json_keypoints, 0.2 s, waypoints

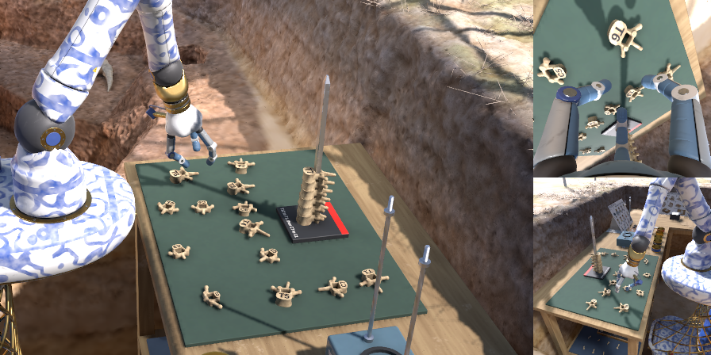R 400 236 103, 29 8 -95, 92 25 30, 54, tips 0 -26 147, 34 20 146, -34 19 147. Base. Camera 47 -1475 1110, 25 82 -52, 96 -26 6
{"arm": {"points": [365.4, 226.9, 217.2, 366.3, 226.7, 91.6, 434.5, 245.5, 114.0], "thumb": [0.0, -26.4, 146.9], "index": [34.4, 19.8, 146.4], "middle": [-34.2, 19.2, 146.7]}, "base": [0.0, 0.0, 0.000]}

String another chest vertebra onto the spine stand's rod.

{"arm": {"points": [336.7, 260.2, 212.1, 337.2, 260.5, 86.5, 405.3, 279.0, 108.6], "thumb": [0.0, -26.1, 146.0], "index": [34.2, 20.2, 145.7], "middle": [-34.5, 19.3, 146.8]}, "base": [-0.1, -0.1, 0.000]}
